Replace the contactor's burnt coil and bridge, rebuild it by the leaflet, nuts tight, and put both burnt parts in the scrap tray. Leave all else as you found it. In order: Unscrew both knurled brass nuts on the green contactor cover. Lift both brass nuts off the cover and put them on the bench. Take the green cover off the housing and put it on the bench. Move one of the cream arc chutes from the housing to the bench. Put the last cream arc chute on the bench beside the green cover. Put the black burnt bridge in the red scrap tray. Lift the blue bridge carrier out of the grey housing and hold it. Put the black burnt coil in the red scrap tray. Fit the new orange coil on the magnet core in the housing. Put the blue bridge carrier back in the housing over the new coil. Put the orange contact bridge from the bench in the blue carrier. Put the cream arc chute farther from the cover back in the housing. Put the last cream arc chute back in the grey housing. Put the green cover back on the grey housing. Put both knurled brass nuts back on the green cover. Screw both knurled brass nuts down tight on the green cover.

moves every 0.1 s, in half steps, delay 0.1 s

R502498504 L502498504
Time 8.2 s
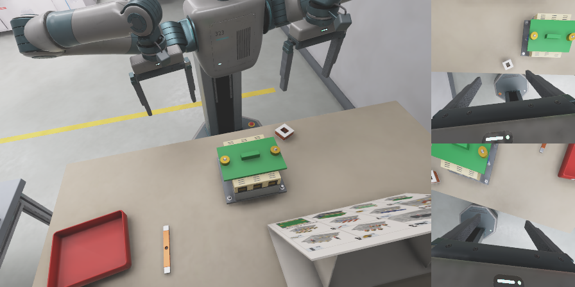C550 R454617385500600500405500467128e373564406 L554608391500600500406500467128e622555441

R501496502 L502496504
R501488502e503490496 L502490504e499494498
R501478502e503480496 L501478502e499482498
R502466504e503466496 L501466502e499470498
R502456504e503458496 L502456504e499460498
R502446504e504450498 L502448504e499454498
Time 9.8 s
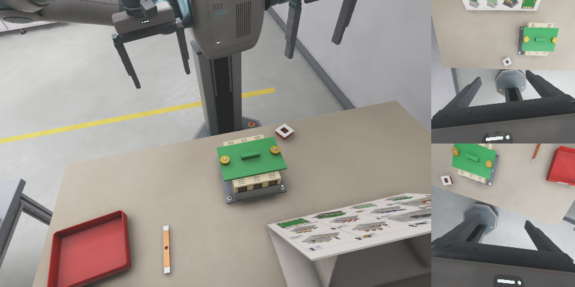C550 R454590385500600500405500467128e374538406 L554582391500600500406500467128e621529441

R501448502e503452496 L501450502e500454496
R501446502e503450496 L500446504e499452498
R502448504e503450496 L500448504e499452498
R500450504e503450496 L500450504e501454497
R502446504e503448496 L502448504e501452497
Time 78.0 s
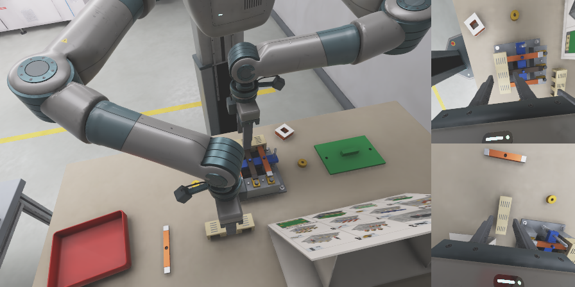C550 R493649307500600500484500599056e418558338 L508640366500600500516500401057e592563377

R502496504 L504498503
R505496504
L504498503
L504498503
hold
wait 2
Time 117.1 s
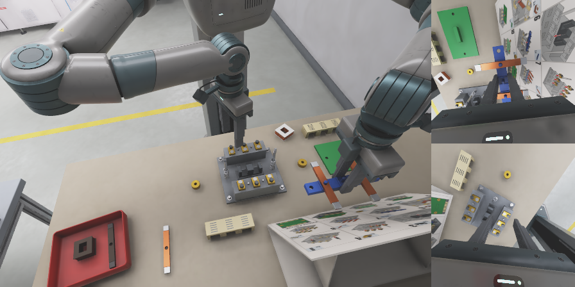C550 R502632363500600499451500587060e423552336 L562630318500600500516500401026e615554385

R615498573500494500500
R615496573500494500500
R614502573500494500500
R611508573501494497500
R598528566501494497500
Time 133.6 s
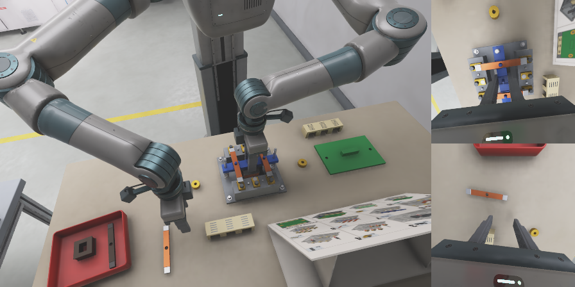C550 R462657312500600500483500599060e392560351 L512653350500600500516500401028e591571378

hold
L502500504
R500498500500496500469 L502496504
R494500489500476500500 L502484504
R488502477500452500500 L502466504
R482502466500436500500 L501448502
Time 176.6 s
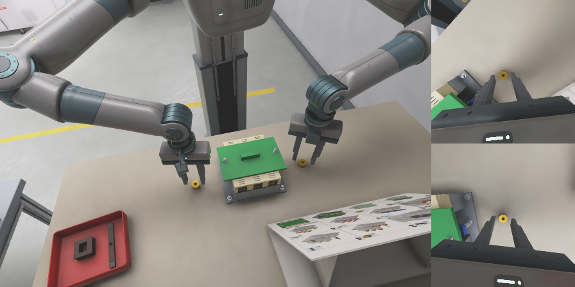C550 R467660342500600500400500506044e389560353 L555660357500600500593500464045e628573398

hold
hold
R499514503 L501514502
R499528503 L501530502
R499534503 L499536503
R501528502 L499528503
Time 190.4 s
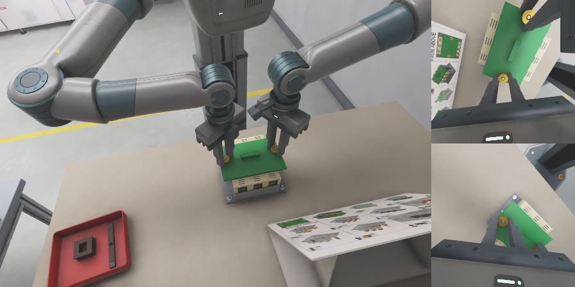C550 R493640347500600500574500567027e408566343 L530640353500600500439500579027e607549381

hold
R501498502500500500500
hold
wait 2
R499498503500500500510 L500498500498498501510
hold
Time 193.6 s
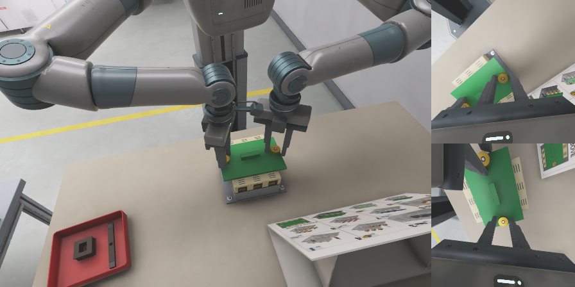C550 R492640347500600500473500404037e411550340 L530640353500600500593500464037e609565384

hold
L502498504
R500498504500524500500 L502498504500526500500
R500498504500568500500 L502498504500570500500
R500498504500608500500 L502498504500608500500e496474493
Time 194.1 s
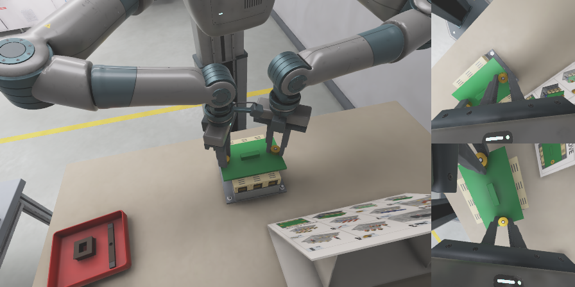C550 R492640347500600500465500406027e411550340 L530640353500600500590500457026e609565384

R502498504500628500500 L502498504500626500500
R501498502500632500500e499518503 L502498504500632500500
R501498502500634500500 L504498503500634500500
R499498503500634500500 L503498501500634500500
R499498503500634500500e496520505 L503498501500634500500
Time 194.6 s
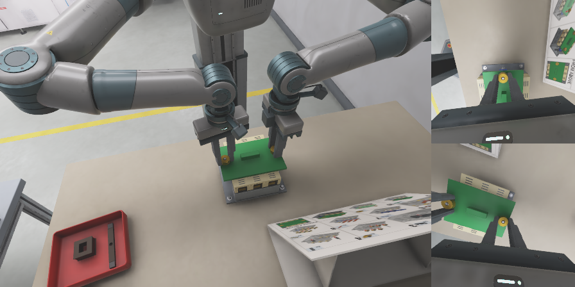C550 R493640347500600500403500476027e410554340 L530640353500600500515500401026e608560383

R499498503500634500500 L503498501500634500500
R499498503500634500500 L503498501500634500500
R499498503500634500500e497516504 L503498501500634500500
R499498503500636500500 L502498499500634500500
R499498503500636500500 L502498499500634500500
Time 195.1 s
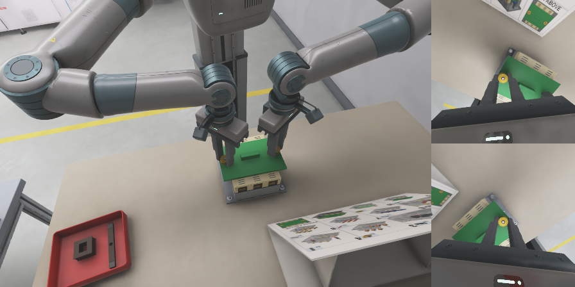C550 R493640347500600500429500571027e409558341 L530640354500600500423500436026e608556382

R497498504500634500500 L502498499498634501500
R497498504500634500500 L502498499498634501500
R497498504500634500500e500518504 L502498499498634501500e494480497
R497498504500634500500 L501498497498634501500
R497498504500634500500 L501498497498634501500
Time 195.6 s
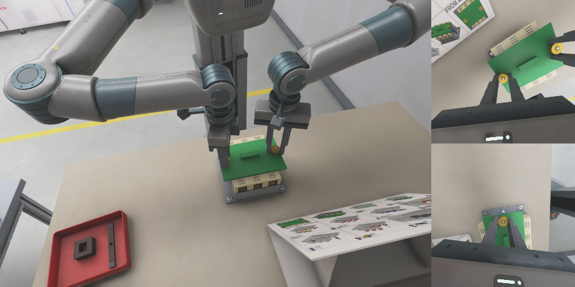C550 R493640347500600500524500597027e408563343 L530640354500600500406500533026e607552381

R498498505501610502500 L499498498498610501500
R498498505501566502500 L499498498498566501500
hold
hold
hold
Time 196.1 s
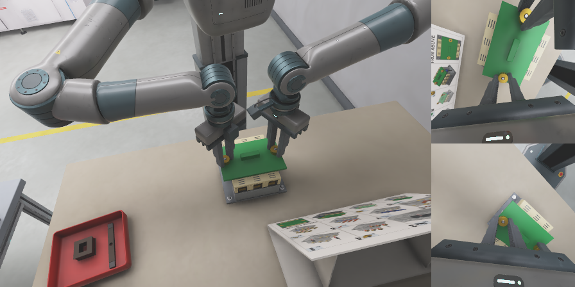C550 R493640347500600500575500566027e408566344 L530640353500600500441500580026e607549381

hold
R501498502500500500500 L501498502500500500500
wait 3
R499498503500500500510 L499498503500500500510
R499498503500500500509
hold
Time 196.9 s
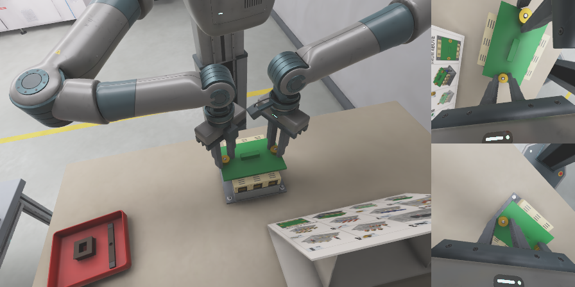C550 R493640347500600500575500566037e408566344 L530640353500600500441500581037e607549381

hold
R502498504500482500500 L502498504498482501500
R501498506499440503500 L501498502498440501500
R501498506499400503500 L500498500498400501500
R500498504500376500500 L500498500500376500500
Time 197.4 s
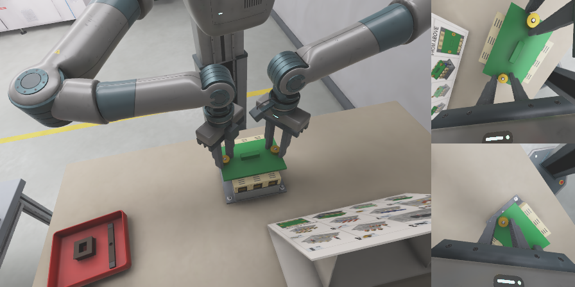C550 R492640347500600500560500580036e408566343 L530640353500600500426500567036e607550381

R501498502500368500500e499476494 L501498502500368500500
R499498503500366500500 L501498502500366500500
R501496502500366500500 L501498502498366501500
R502498504500366500500 L501498502498366501500
R502498504500366500500e506478494 L502500504498366501500e504516503
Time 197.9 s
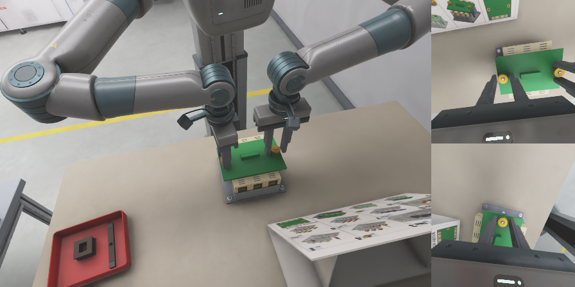C550 R492640347500600500464500593036e408562342 L530640353500600500404500473036e607553381

R502498504500366500500 L500500504501366502500
R501498502501366502500 L502498504500366500500
R501498502501366502500 L501498502500366500500
R501498502500366500500e506478494 L501498502498366501500
R501496502500366500500 L501498502498366501500
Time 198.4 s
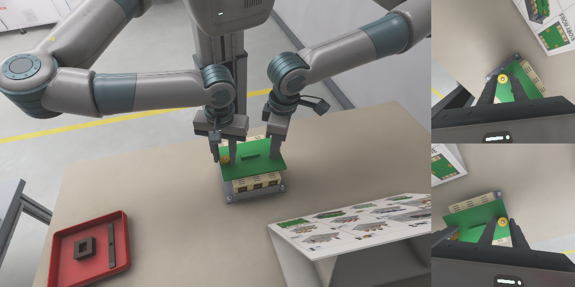C550 R492640347500600500401500517036e409557341 L530640353500600500474500403036e608557382

R499498503500366500500 L502498504498366501500
R502498504500366500500 L500498504500366500500
R502498504500366500500e511480494 L502498504500364500500
R501498502498366501500 L501498502500364500500
R501498502498382501500 L501498502500382500500
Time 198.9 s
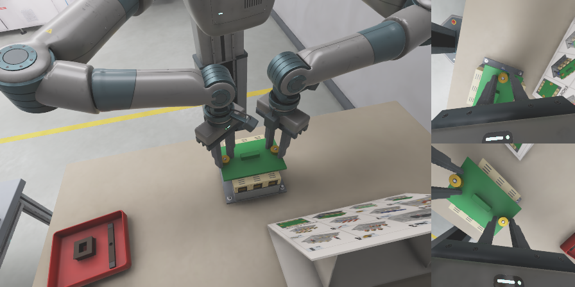C550 R492640347500600500435500424036e410553340 L530640353500600500570500429036e609563383

R500498504500424500500 L502500504500426500500
hold
hold
R501498502500498500480 L499498503498498501480
hold
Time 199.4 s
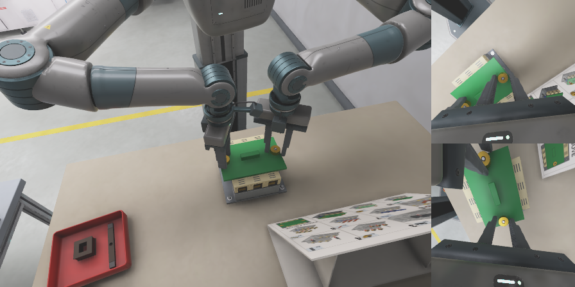C550 R492640347500600500473500404036e411551340 L530640353500600500593500464034e609566384

hold
hold
R502498504500518500500 L501498502500518500500
R502498504500560500500 L501498502500560500500e497482495
R502498504500600500500 L501498502500600500500
R502498504500624500500e501516502 L501498502500624500500
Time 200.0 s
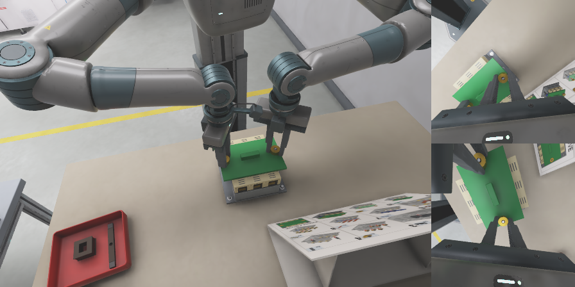C550 R492640347500600500461500408027e410551340 L530640353500600500588500453026e609565384

R501498502500632500500 L501498502500632500500
R501498502500634500500 L501498502500634500500
R501498502500636500500 L503498501500634500500
R501498502500636500500e499516503 L503498501500634500500
R500498500500634500500 L503498501500634500500
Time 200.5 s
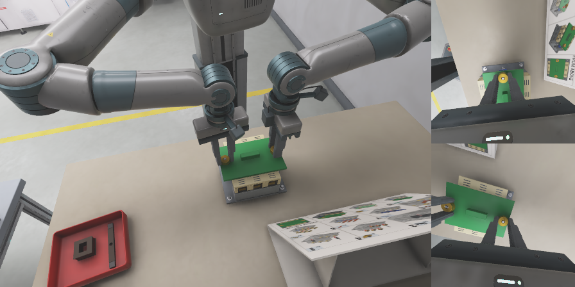C550 R493640347500600500402500482027e410556341 L530640353500600500509500400026e608560382

R498498501500634500500 L503498501500634500500
R498498501500634500500 L503498501500634500500
R498498501500634500500 L503498501500634500500
R498498501500634500500e496518505 L502498499500634500500
R496498502500634500500 L502498499500634500500
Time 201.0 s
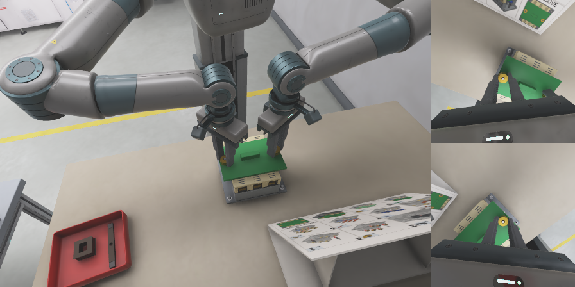C550 R493640347500600500434500575027e409560342 L530641354500600500420500441026e608556382

R496498502500636500500 L502498499500634500500
R497498504500636500500 L502498499500634500500e495478496
R496498505500634500500e500518504 L502498499498634501500
R496498505500634500500 L501498497498634501500
R496498505501618502500 L499498498498618501500
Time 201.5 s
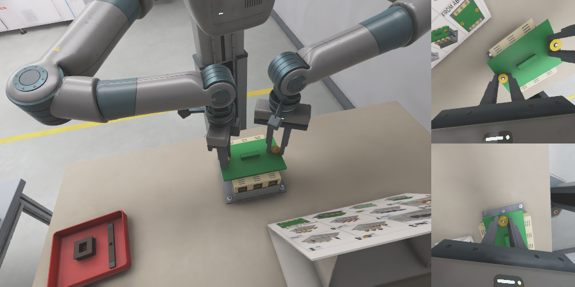C550 R493640347500600500531500595027e408565343 L530641354500600501408500539026e607551381

R497498506501576502500 L499498498498576501500
hold
hold
hold
L499498498498500501500
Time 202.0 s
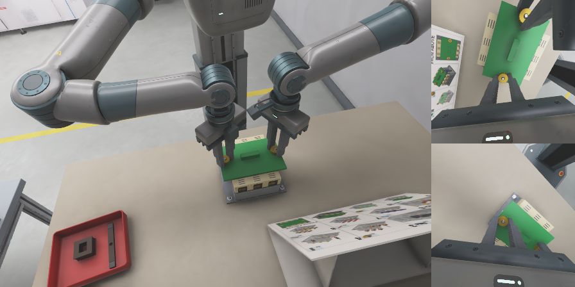C550 R493640347500600499575500566027e408567344 L530641353500600501441500581026e607549381

hold
R499498503500500500500 L499498503500500500500
hold
hold
hold
R501498502500500500500 L501498502500500500500
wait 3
R499498503500500500510 L499498503500500500510
R499498503500500500509
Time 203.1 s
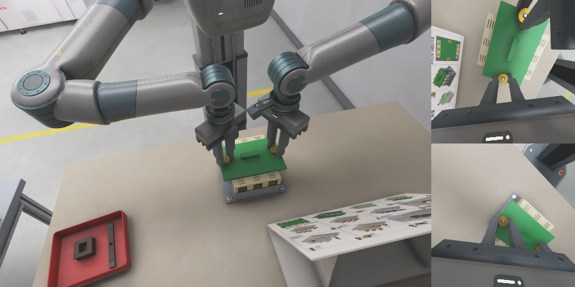C550 R493640347500600499576500565027e408567344 L530641353500600501442500581026e607549381

hold
R502498504 L502498504
R502498504500494500500 L502498504500494500500
R501498506501460502500e505482493 L503498501498462501500
R499498507501422502500 L500498500498424501500
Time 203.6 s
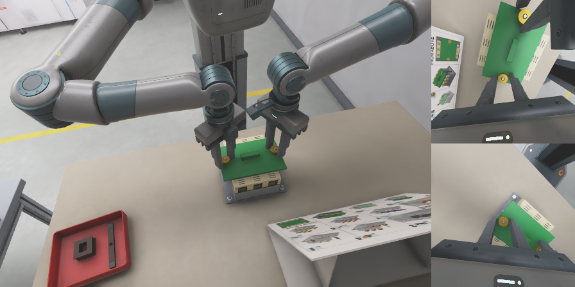C550 R493640347501600499575500566037e408567344 L530641353500600501441500581036e607549381

R500496504501392502500 L500498500498394501500
R500498504500378500500e503476494 L501498502500376500500
R499496503500370500500 L501498502500370500500
R500498504500368500500 L502500504500366500500
R501498502500366500500 L500498504500366500500
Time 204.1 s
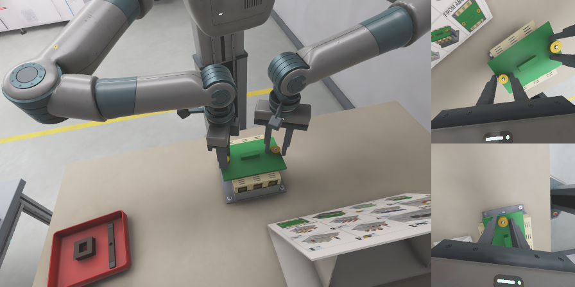C550 R492640347500600500508500600036e409562342 L530641353500600500401500517036e607552381

R502498504500366500500e506480494 L502498504500366500500
R501498502500366500500 L501498502498366501500
R501496502500366500500 L501500502498366501500
R502498504501366502500 L501498502500366500500
R502498504500366500500e510478493 L502498504500366500500e500518504
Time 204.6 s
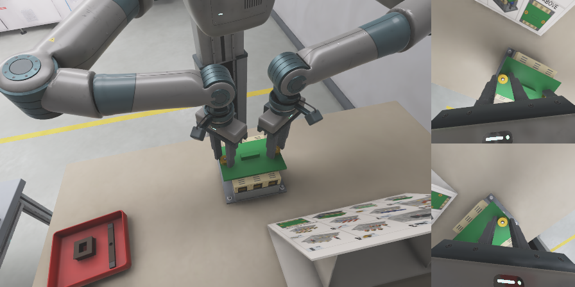C550 R492640347500600500419500558036e409558341 L530641353500600500435500424036e608556382

R502498504500366500500 L502498504500366500500
R501498502500366500500 L502498504500366500500
R499498503500366500500 L499498503498366501500
R499498503498366501500e509482495 L501498502500366500500
R501496502498366501500 L501498502500366500500
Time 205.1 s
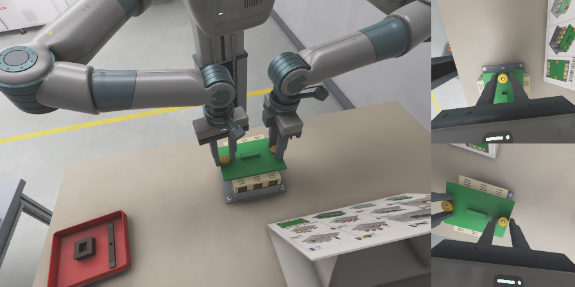C550 R492640347500600500408500460036e410553340 L530640353500600500531500405036e609561383

R502496504500366500500e514466493 L501498502500366500500
R502498504501394502500 L502498504499394498500
R501498502500438500500 L502500504499438498500
hold
R501498502500494500480 L499498503498494501480
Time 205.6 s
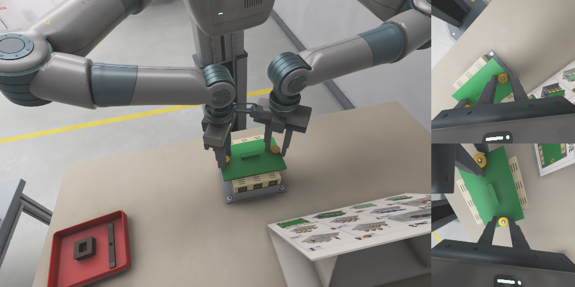C550 R492640347500600500471500404036e412548339 L530640353500600500593500462036e609566384

L499498503
hold
hold
L502498504500502500500
R502498504500530500500 L502498504500530500500
R502498504500574500500e500506500 L502498504500574500500
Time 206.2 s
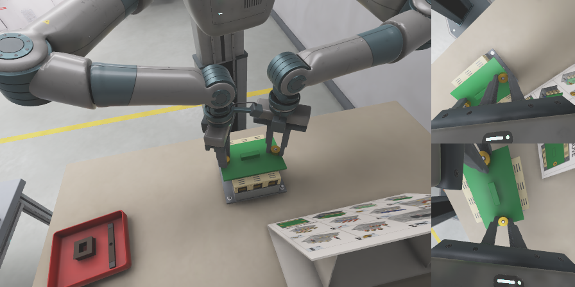C550 R492640347500600500473500404027e412548339 L530641353500600500594500465027e609566384

R502498504500610500500 L502498504500610500500
R502498504500628500500 L502498504500628500500e499472494
R501498502500634500500 L502498504500632500500
R501498502500634500500 L504498503500634500500
R501498502500634500500 L503498501500634500500
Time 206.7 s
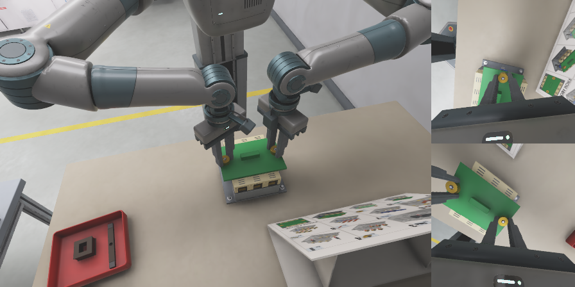C550 R492640347500600500414500449027e411551340 L530641353500600500543500410027e609561383

R501498502500634500500e499518503 L503498501500634500500
R500498500500634500500 L503498501499634498500
R500498500500634500500 L503498501499634498500
R498498501500636500500 L504498500499634498500
R498498501500636500500e497516504 L504498500499634498500
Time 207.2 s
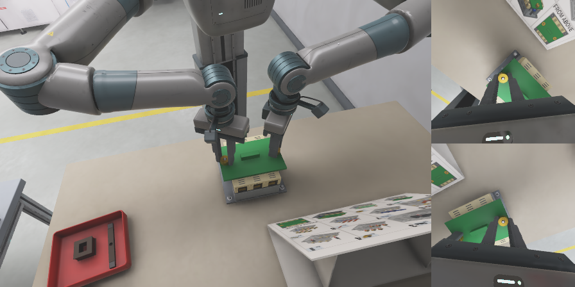C550 R493640347500600500412500547027e410555341 L530641353499600500445500417027e608557382

R498498501500634500500 L504498498499634498500
R496498502500634500500 L502498499499634498500
R497498504500634500500 L502498499499634498500
R497498504500634500500 L502498499499634498500
R497498504500634500500e497516504 L502498499499634498500
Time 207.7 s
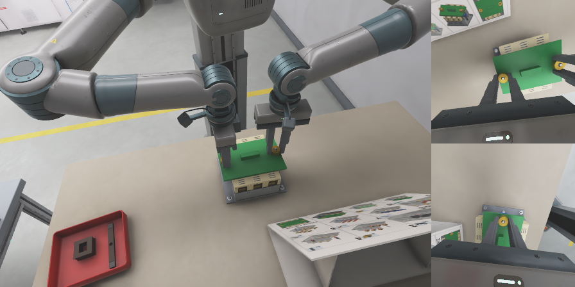C550 R493641347500600500496500600027e409560342 L530641354500600500400500505027e608553381

R497498504500634500500 L501498497498634501500
R497498506500606500500 L499498498498606501500
R497498506501562502500 L499498498498562501500
hold
hold
